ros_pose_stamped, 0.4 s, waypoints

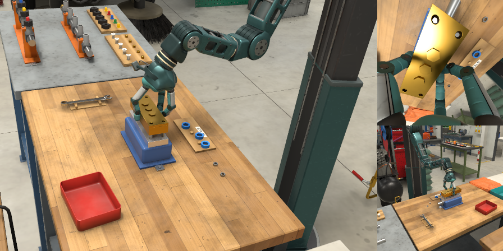R 494 233 119, -2 -1 -100, -96 -29 2, 34, tips 0 -63 152, 5 3 147, -6 3 147. Base. Camera 582 1321 807, -14 -82 -55, -99 10 9
pose: {position: {x: 0.4935, y: 0.2331, z: 0.1188}, orientation: {x: 0.802, y: -0.597, z: -0.007, w: 0.009}}
gripper: {position: 0.0340}
thumb: {thumb_x: 0.0000, thumb_y: -0.0631, thumb_z: 0.1518}
index: {index_x: 0.0053, index_y: 0.0031, index_z: 0.1470}
middle: {middle_x: -0.0057, middle_y: 0.0033, middle_z: 0.1469}
base: {forward: 0.0000, left: 0.0000, turn_left: 0.000}

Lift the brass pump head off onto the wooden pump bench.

pose: {position: {x: 0.4930, y: 0.2328, z: 0.1342}, orientation: {x: 0.801, y: -0.598, z: 0.000, w: 0.000}}
gripper: {position: 0.0302}
thumb: {thumb_x: 0.0000, thumb_y: -0.0122, thumb_z: 0.1398}
index: {index_x: -0.0255, index_y: -0.0148, index_z: 0.1131}
middle: {middle_x: 0.0242, middle_y: -0.0147, middle_z: 0.1139}
base: {forward: -0.0002, left: 0.0000, turn_left: 0.000}
